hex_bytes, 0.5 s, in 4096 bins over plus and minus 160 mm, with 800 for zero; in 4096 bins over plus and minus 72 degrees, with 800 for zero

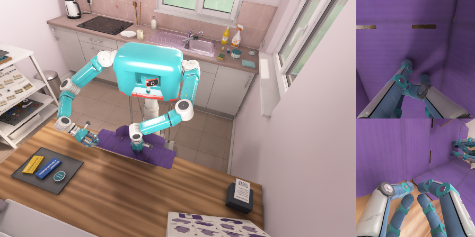R -426 937 640, 77 62 -13, 27 -51 -82, 12, tips 0 -13 123, 13 0 123, 0 13 123, -13 0 123. L -158 957 608, 0 100 5, 46 4 -89, 0, tips 0 -21 110, 16 0 131, 0 -26 131, -19 0 131. Base. Camera 1840, 7 72 69, 100 -10 0

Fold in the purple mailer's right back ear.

6FA95286D7FC8097FDE6A800800800800800800800800800800800800800800800800800800FFF8008008007E78008018008008008048007F0800800800
